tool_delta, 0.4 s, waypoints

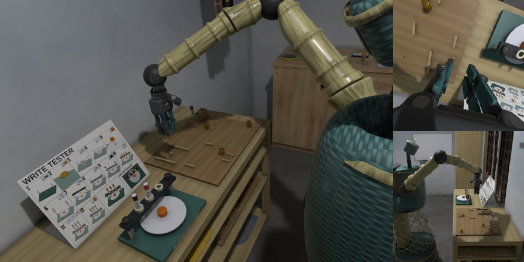R -199 572 966, 0 100 -1, -52 -1 -86, 31. Base. Camera 794, -7 53 85, 99 13 0

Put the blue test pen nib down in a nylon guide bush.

R453355509501499500500 B500500500
